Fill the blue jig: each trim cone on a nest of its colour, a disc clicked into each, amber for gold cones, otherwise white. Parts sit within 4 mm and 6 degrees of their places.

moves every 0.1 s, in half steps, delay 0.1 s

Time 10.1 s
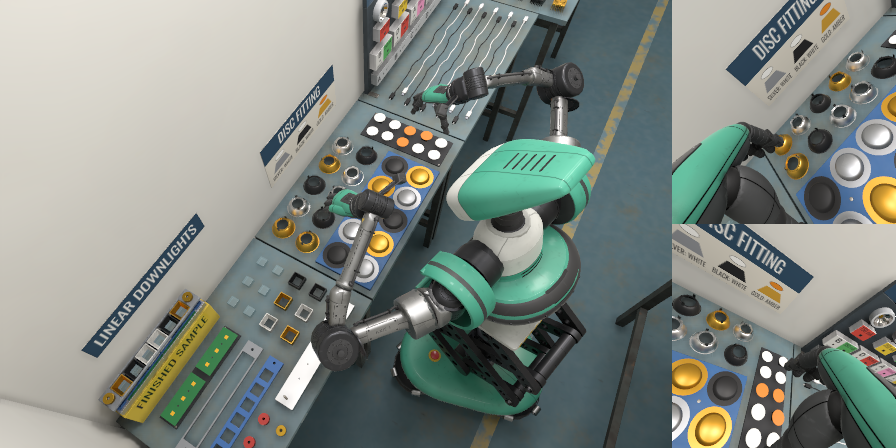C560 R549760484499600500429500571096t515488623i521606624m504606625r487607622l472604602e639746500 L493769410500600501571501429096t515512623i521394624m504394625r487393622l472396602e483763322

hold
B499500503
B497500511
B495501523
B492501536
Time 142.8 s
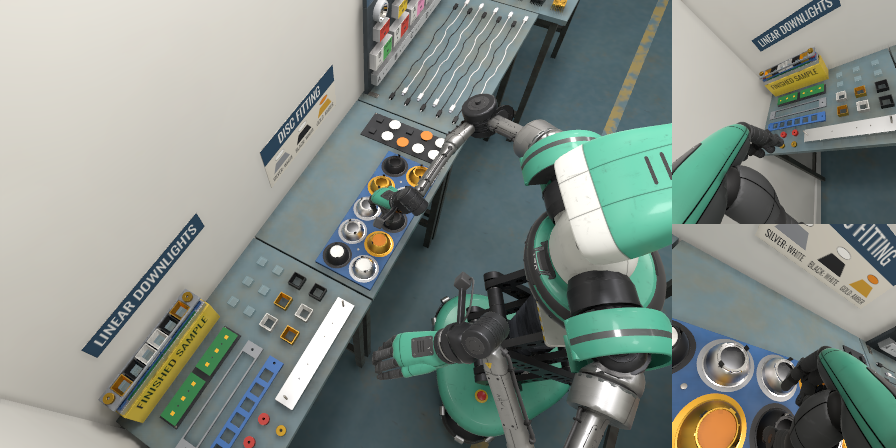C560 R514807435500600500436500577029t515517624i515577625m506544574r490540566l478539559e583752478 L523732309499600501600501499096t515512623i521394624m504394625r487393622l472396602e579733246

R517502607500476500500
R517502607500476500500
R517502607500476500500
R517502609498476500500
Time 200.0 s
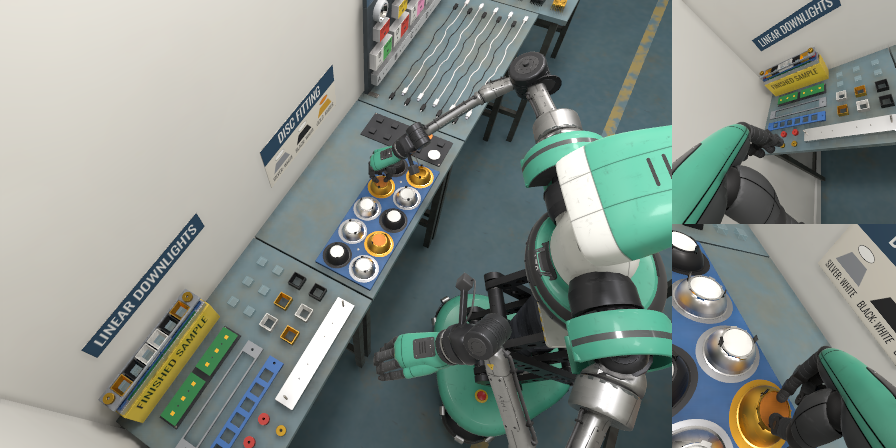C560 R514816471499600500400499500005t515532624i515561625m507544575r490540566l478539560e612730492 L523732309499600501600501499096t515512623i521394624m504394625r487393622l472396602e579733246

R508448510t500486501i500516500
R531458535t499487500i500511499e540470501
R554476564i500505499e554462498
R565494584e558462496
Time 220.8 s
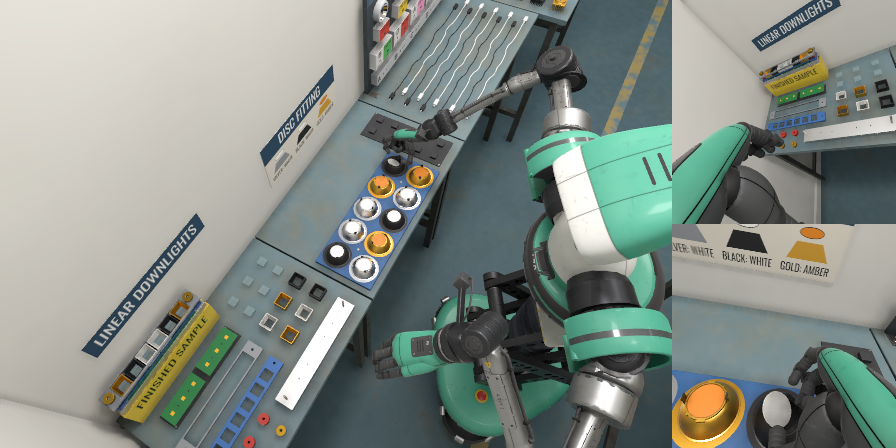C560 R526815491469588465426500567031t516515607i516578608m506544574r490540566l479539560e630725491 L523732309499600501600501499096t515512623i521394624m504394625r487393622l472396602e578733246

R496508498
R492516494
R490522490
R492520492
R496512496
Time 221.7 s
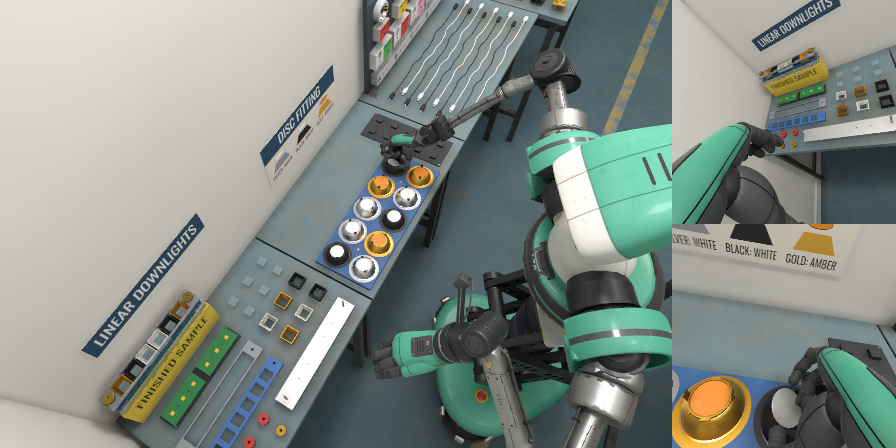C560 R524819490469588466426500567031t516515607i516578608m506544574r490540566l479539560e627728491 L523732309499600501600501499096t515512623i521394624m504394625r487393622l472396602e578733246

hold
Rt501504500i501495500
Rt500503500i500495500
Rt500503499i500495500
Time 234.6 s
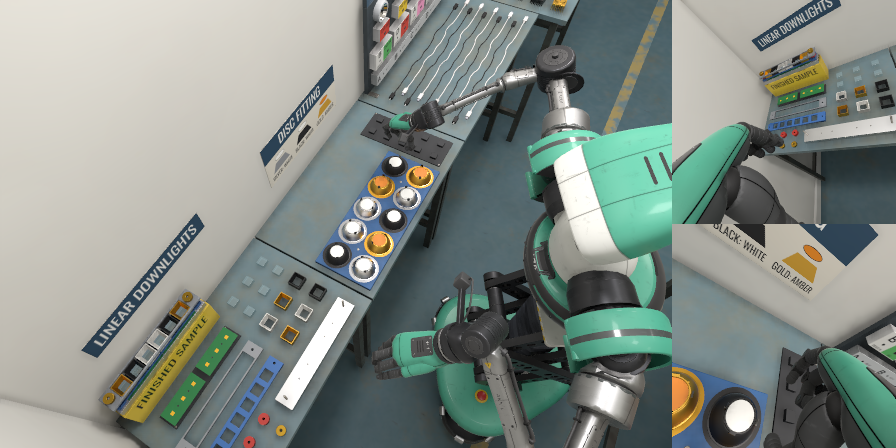C560 R529798498500600500429500570039t514510616i515584617m506544574r490541565l478540559e629725491 L522731309499600501600501499096t515512623i521394624m504394625r487393622l472396602e579732246

R511444540l501500500
R507462528
R504480514
hold
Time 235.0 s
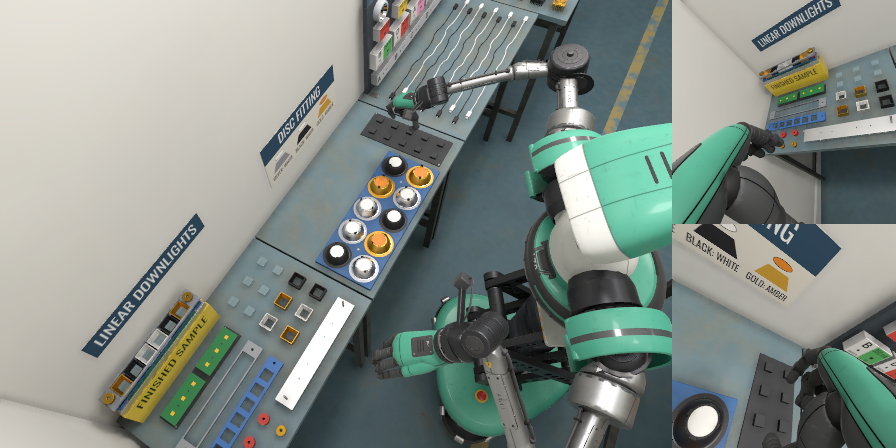C560 R532786506501600500429501570039t515510616i515584616m506544574r490541566l479539559e634723490 L523732309499600501600501499096t515512623i521394624m504394625r487393622l472396602e579732246

hold
hold
hold
hold
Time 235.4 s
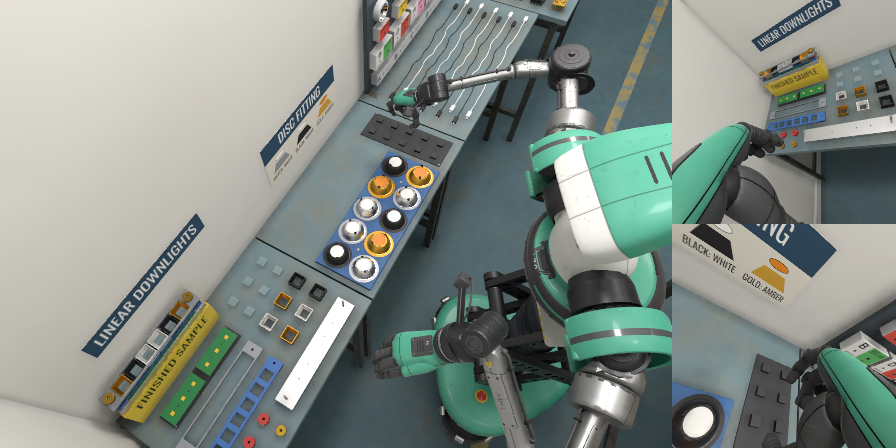C560 R532786507501600500429500570039t515510616i515584616m506544574r490541566l479539559e634723490 L523732309499600501600501499096t515512623i521394624m504394625r487393622l472396602e579732246

hold
hold
hold
hold
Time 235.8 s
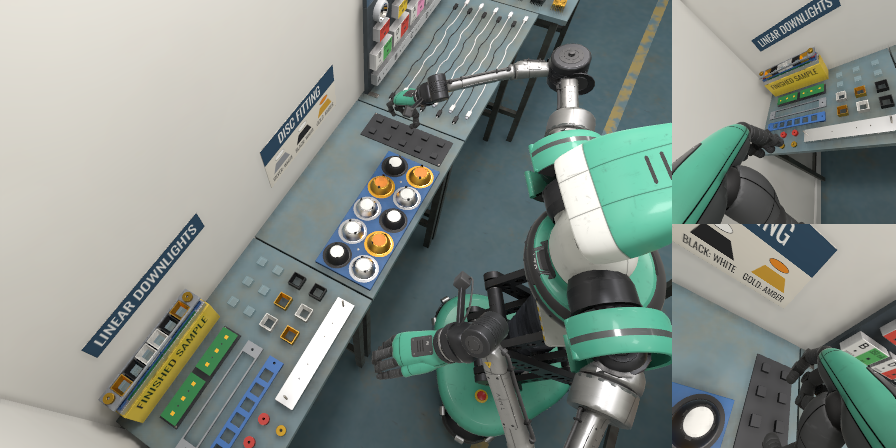C560 R532786507501600500429500570039t515510616i515584616m506544574r490541566l479539559e634723490 L522732309499600501600501499096t515512623i521394624m504394625r487393622l472396602e579732246

done
